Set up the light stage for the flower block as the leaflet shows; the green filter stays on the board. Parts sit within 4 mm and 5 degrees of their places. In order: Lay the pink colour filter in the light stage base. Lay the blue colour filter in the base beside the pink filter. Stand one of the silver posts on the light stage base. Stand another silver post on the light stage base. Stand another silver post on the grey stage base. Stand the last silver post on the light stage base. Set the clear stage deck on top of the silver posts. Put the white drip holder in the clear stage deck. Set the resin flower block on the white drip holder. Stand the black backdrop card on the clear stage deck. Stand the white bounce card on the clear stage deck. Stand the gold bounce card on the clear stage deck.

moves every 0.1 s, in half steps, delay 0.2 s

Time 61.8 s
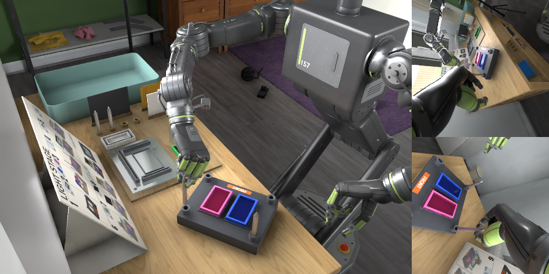C538 R484659412470590468570498428002t515534624i516556625m507545563r490543556l478542551e486616518 L565659379462586467565500424011t515472624i515435625m506457574r490460566l479461560e652654405

R504506500
R502506501498500499500
R502506501
R501508503
R501508503
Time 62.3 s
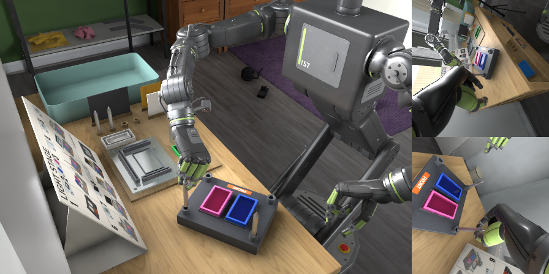C538 R485660412470590467570497429002t515534624i516556625m507545563r490543556l478542551e486617518 L565659379462586467565500424011t515472624i515435625m506457574r490460566l479461560e652654405

R500504504t503512497i502490497
hold
hold
R501498503t502510497i501488496
R499500502
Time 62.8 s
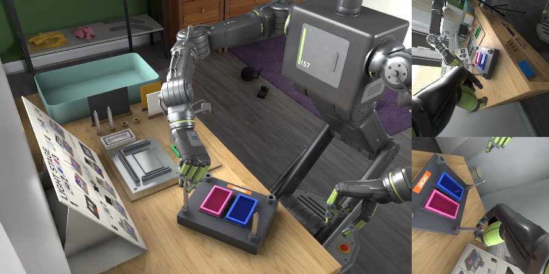C538 R485662412470590467570497429001t516535624i517557626m507545563r490543556l478542551e486618518 L565659379462586467565500424011t515472624i515435625m506457574r490460566l479461560e652654405

R501508503
R501514503t501509497i501490496
R501516503t501505498i501494498
R501512503t500503499i500496499r500500501l500500501
R501506503t500501500i500499500r500500501
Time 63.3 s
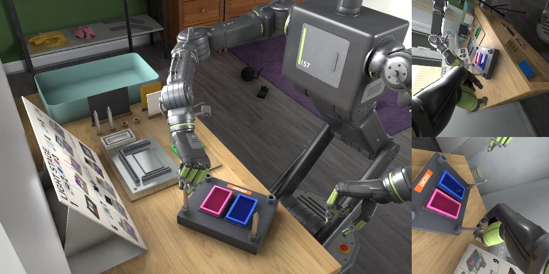C538 R485665412470590467570497429001t517534624i516556626m507545563r490543556l478542551e486619518 L565659379462586467565500424011t515472624i515435625m506457574r490460566l479461560e652654405

Rt500499500i500501500r500500499l500500499
Rt501498500i500503500r500500499l500500499
Rt501496500i500505500
R499496502t500491500i499511499m500498503r500500503l500500503
Rt499495500i499508499m500497505r500499504l501499504
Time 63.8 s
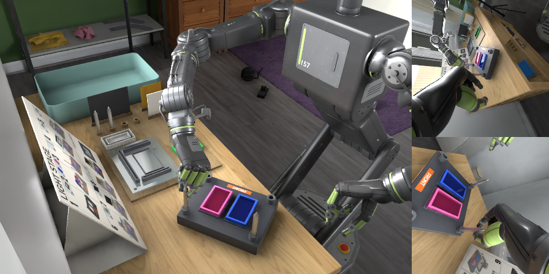C538 R485666412470590467570497429005t517532624i516559626m507545563r490543556l478542550e487621518 L565659379462586467565500424011t515472624i515435625m506457574r490460566l479461560e652654405

Rm500499507r500498507l501497506
R501490503t499500500m500500504r500499503l501499503
R501470503m500500503r500500502l501498503
R496452509m500500502r500500502l501499503
R485444526500502500500m500500502e487470521
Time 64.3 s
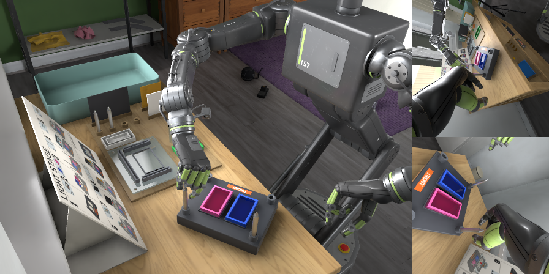C538 R485665412470590467570497429015t516526624i515568625m507543570r490541562l478540556e487620517 L565659379462586467565500424011t515472624i515435625m506457574r490460566l479461560e652654405

R471450547i500499500m500500502r500500502e481472538
R453470570500504500500m499500502r500500502l500500501e476486561
R443492585500506500500e475502574
R441502589500506500500m500501501r500499501e479504580
R441504589500506500500m500501501r500499501e484504578
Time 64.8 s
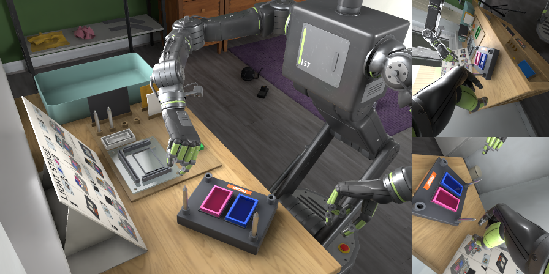C538 R477654423469589468568497427014t516526624i515568625m506542573r490541565l479539559e482614526 L565659379462586467565500424011t515472624i515435625m506457574r490460566l479461560e652654405

R441504589500506500500m500501501
R441504589500506500500
R441504589502506501500
R439504588502506501500
R442504587500506500500e503498563
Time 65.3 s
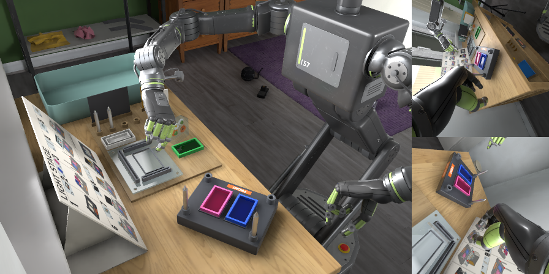C538 R461656446467589469564497423015t516526624i515568625m506543574r490540566l479539559e478616548 L565659379462586467565500424011t515472624i515435625m506457574r490460566l479461560e652654405

R439504590500506500500
R441502590500506500500
R441502589500506500500
R441504589500506500500
R442504587500506500500
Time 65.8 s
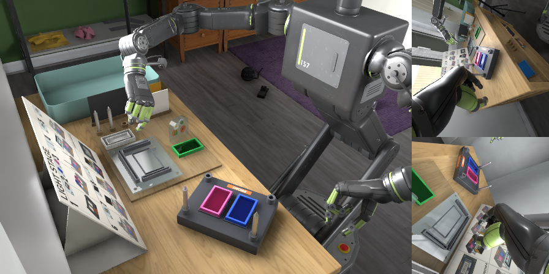C538 R444657470465589471559497420015t516526624i515568625m506543574r490540566l479539559e479617565 L565659379462586467565500424011t515472624i515435625m506457574r490460566l479461560e652655405

R441504589502506501500e508496533
R442504587502506501500e510496530
R442502587500506500500e509498525
R445506584500506500500e506500517
R446512582500506500500e504502510
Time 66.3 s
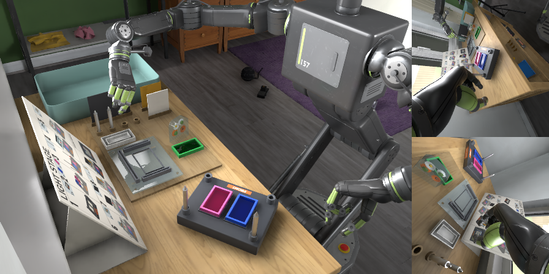C538 R428658493463589473555498416015t516526624i515568625m506543574r490540566l479539560e482618576 L565659379462586467565500424011t515472624i515435625m506457574r490460566l479461560e652654405

R453522570502506501500
R474532539
R493534512
R502520501
hold
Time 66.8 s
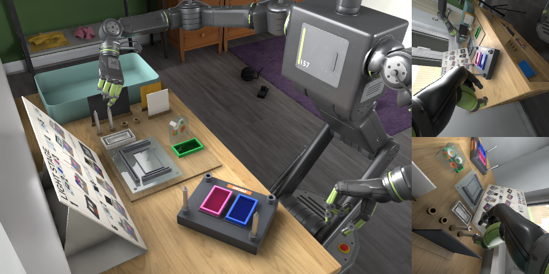C538 R416665509462589475551498414015t516526624i515567625m506543574r490540566l479539560e483619578 L565659379462586467565500424011t515472624i515435625m506457574r490460566l479461560e652654405

hold
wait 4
R503496499
hold
hold
R503514499t500502500i500498500
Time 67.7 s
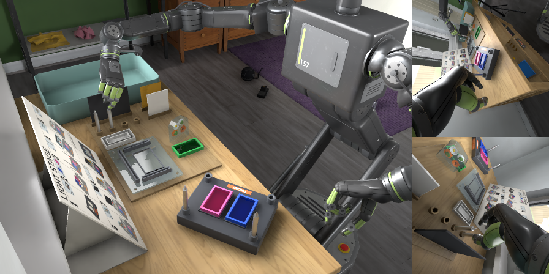C538 R417666509461589475551498414015t516526624i515567625m506543574r490540566l479539560e483621578 L565659379462586467565500424011t515472624i515435625m506457574r490460566l479461560e652654405

R503528497499500502500t499503500
R503532497t500507499i501494499m500500498r500500498l500501498
R503526499t500505500i500496500m500500501r499500500l500501500
R502516501t500504500i500497500l500500501
R502504501t500502501i500498501r500500501
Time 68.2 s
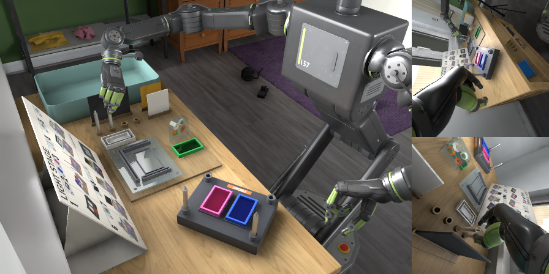C538 R417671508461589475551499414010t515529624i515565625m506543573r490540566l479539559e483623578 L565659379462586467565500424011t515472624i515435625m506457574r490460566l479461560e652654405

Rt499503500i500496500
Rt499504500i500495500
Rt500505500i501495500
Rt500501500i500499500
Rt501505498i501495498m500500499r500500499l500500499
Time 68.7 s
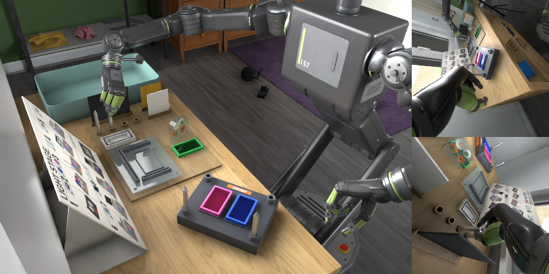C538 R417673508461589475551499414002t515534625i516560626m506543575r490540566l478539560e484624578 L565659379462586467565500424011t515472624i515435625m506457574r490460566l479461560e652654405

Rt501509496i501491496m500500497r500500497l501500497
Rt502512496i502489496
Rm500500497r500500497l501501497
Rt501511497m500500497r500500497l501500497
Rm500500497r500500497l500500498
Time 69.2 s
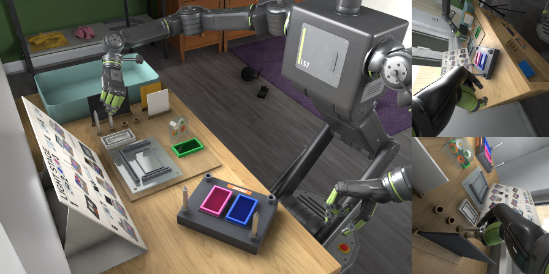C538 R417673508461589475551499414000t515536624i516558625m506543572r490540564l479539558e484624578 L565659379462586467565500424011t515472624i515435625m506457574r490460566l479461560e652654405

Rm500500497r500500497l500500498
hold
Rm500500497r500501497l500501498
R502494501
R502476501m500500497l500501498
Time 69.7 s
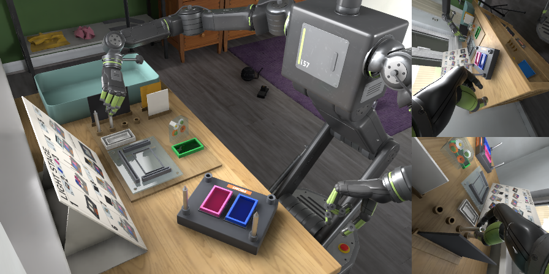C538 R417673508461589475551499414000t515536624i516558625m506543568r490540559l479540554e484624578 L565659379462586467565500424011t515472624i515435625m506457574r490460566l479461560e652654405

R504454500
R520442488500498500500m500501498r499501499l500501499
R538442474e503476519
R562458458500498500500e506478524
R577478447500496500500t502510497m500501499r500502499e508488523
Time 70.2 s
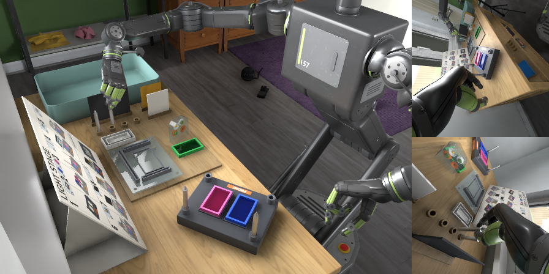C538 R420664507461589475552499415000t515536624i516558625m506544564r490541557l478541552e484621579 L565659379462586467565500424011t515472624i515435625m506457574r490460566l479461560e652654405

R586490441500494500500e507498516
R586490440e504496510
R586492440498496499500e501498503
R586490440498494499500e498498495
R586492440e494498487
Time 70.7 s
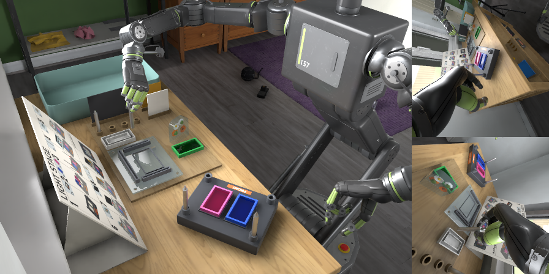C538 R441660492462589474555499416001t515536624i517558625m507545563r490543556l478542551e485618584 L565659379462586467565500424011t515472624i515435625m506457574r490460566l479461560e652655405

R586492441500496500500e492498482
R588492440500494500500e490496477
R588490440498494499500e487494467
R586490441498496499500
R586490441500496500500
